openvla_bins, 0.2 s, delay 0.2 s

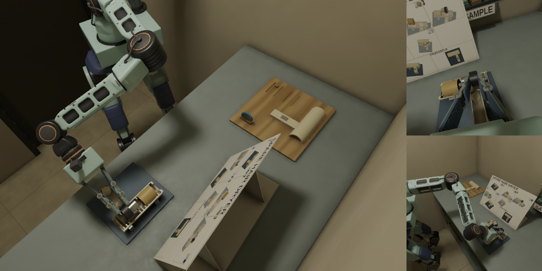R -251 203 920, 62 76 18, -65 63 -42, 21. Base. Camera 1770, -5 -58 -82

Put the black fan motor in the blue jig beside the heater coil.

128 132 133 128 128 128 25 128 128 128
